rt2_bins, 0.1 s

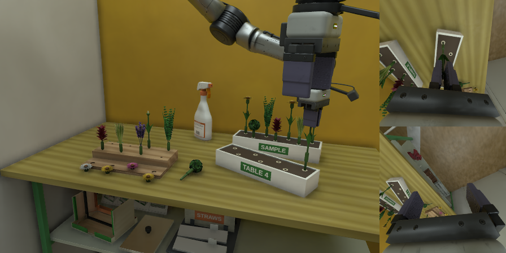R 605 57 387, 0 0 -100, 0 -100 0, 94. L 495 483 215, 0 0 -100, -14 -99 0, 9. Base. Camera 753 -421 454, -60 74 -28, 78 63 1

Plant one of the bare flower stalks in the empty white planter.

0 128 128 128 128 128 128 0 128 128 126 128 128 128 254 128 128 128
